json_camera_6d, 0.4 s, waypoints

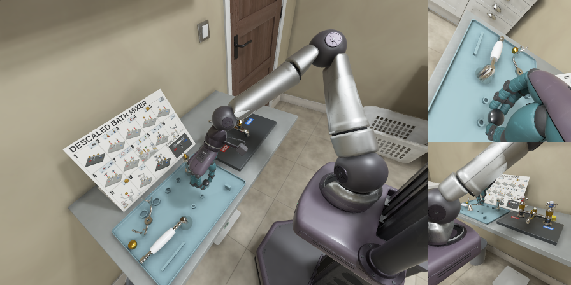R -29 138 686, 8 70 71, -76 50 -41, 18, tips 16 29 124, 24 62 125, 6 63 125, -10 42 56, -22 41 51. Base. Camera 1504, -9 -70 -71
{"arm": {"position": [-0.029, 0.138, 0.686], "rotation": [0.644, 0.505, -0.574, -0.761, 0.502, -0.412], "gripper": 0.018, "thumb": [0.016, 0.029, 0.124], "index": [0.024, 0.062, 0.125], "middle": [0.006, 0.063, 0.125], "ring": [-0.010, 0.042, 0.056], "little": [-0.022, 0.041, 0.051]}, "base": [0.000, 0.000, 0.000]}

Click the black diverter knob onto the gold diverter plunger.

{"arm": {"position": [0.023, 0.031, 0.749], "rotation": [0.502, 0.585, -0.637, -0.861, 0.411, -0.300], "gripper": 0.004, "thumb": [0.017, 0.044, 0.120], "index": [0.023, 0.056, 0.124], "middle": [0.005, 0.055, 0.122], "ring": [-0.010, 0.043, 0.056], "little": [-0.022, 0.042, 0.050]}, "base": [0.000, 0.000, 0.000]}
